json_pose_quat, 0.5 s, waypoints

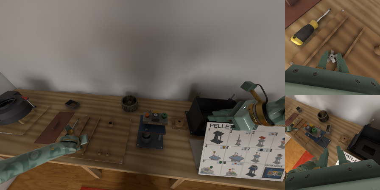R 413 -245 349, 46 45 -76, 70 -71 0, 27. L 400 421 26, 50 25 -83, 45 -89 0, 28. Base. Camera 123 9 699, 73 8 -67, 11 -99 0
{"right": {"position": [0.413, -0.245, 0.349], "rotation": [0.131, -0.869, -0.354, -0.320], "gripper": 0.027}, "left": {"position": [0.400, 0.421, 0.026], "rotation": [0.069, -0.930, -0.223, -0.285], "gripper": 0.028}, "base": [0.000, 0.000, 0.000]}

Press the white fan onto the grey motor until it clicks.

{"left": {"position": [0.402, 0.422, 0.021]}, "base": [0.000, 0.000, -0.001]}
